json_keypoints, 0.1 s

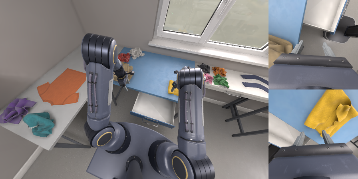R 605 -194 861, 0 0 -100, 68 -73 0, 62. L 452 222 931, 5 -25 -97, -99 -17 0, 70. Base. Camera 41 23 1555, 53 18 -83, 32 -95 0
{"right": {"points": [605.7, -193.4, 980.6, 577.3, -163.5, 860.6, 633.4, -223.6, 860.5]}, "left": {"points": [446.1, 252.5, 1047.1, 407.6, 214.5, 931.0, 495.9, 229.9, 931.3]}, "base": [0.0, 0.0, 0.000]}

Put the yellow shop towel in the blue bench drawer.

{"right": {"points": [620.1, -185.4, 976.7, 597.8, -154.0, 856.3, 643.9, -218.6, 857.1]}, "left": {"points": [446.0, 252.4, 1047.1, 407.5, 214.4, 931.0, 495.8, 229.8, 931.3]}, "base": [0.0, -0.1, 0.000]}
